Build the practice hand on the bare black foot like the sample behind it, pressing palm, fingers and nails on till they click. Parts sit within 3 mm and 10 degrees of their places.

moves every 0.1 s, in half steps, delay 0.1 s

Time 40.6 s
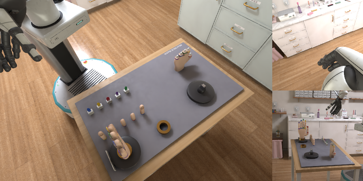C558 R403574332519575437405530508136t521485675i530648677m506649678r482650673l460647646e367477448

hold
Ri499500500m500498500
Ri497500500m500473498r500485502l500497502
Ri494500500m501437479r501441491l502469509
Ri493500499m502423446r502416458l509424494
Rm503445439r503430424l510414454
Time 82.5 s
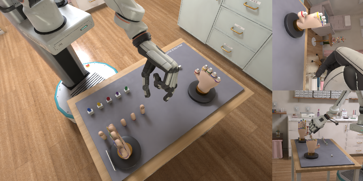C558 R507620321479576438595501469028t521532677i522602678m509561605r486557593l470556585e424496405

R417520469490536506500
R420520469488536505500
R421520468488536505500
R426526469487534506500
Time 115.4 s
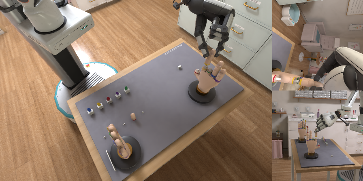C558 R561600354496563423600496492004t522549676i523584678m509564589r486561579l469559572e442506420

hold
hold
R496498495t503518494
hold
hold
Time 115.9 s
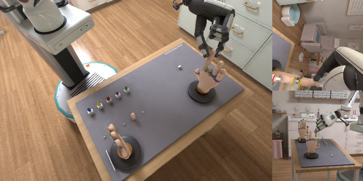C558 R561600353497563423600496492004t522549676i523584678m509564589r486561579l469559572e442506420

hold
R496500501
R496506501500500497500
R496506501
R497506500
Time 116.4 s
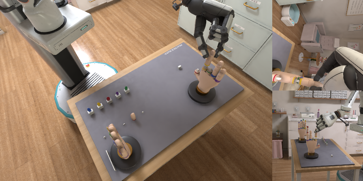C558 R561601354497564423600495492004t522549676i523584678m509564589r486561579l469559572e442506420

R497506500
R497508500
R497504500
hold
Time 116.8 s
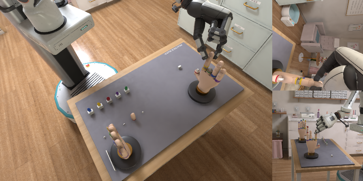C558 R561603354497563423600495492004t522549676i523584678m509564589r486561579l469559572e442507420

hold
R497500500t502513496i502487496
R497504500t501505499i501496499
R497506500t500499500i500501500
R497504500t500499500i500501500
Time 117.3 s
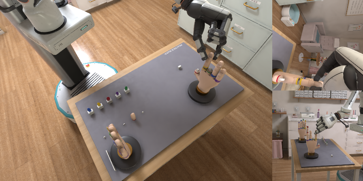C558 R561604354497564423600495492005t523548676i523585678m509564589r486561579l469559572e443507420

Rt500498500i500501500
Rt500498500i499502500
R497494500t500494500i499506500m500499502r500499502l500499502
R497488500t500489500i499511500m500500503
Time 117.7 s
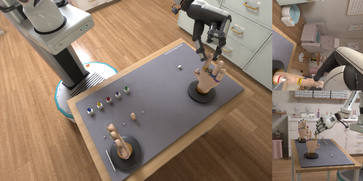C558 R561605354497564423600495492009t522545676i523587678m509564589r486561579l469559572e443507420

R496474498t499488500i499513500m500498510r500497509l501497507
R493462495t499491500m500499506r500498506l501498504
R485458498500500500500m499499510r500496506l501498508
R473462500m499500507r500498505
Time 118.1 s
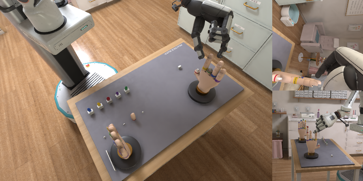C558 R560599353498563423600495492027t521533677i521601678m509562597r486558587l469556578e440504420

R464478502m499500507l501499505
R462492502r500500503
R472506501r500501502l501500502
R484510500r500501502
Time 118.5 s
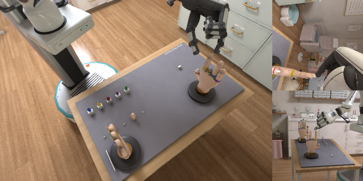C558 R553596353498563423600494493029t521532677i522602678m508561604r486556592l470555584e435499420

R490524501r500501502
R492532499
R490538498m500500501
R487548498
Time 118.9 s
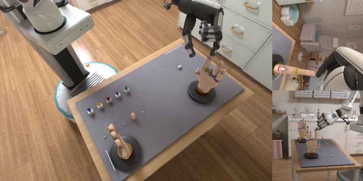C558 R552599353499563422599493492029t521532677i520603678m509562605r486557594l470555585e436500420

R486548499i502497500
R489540496
R496508498
R502478499i503495500
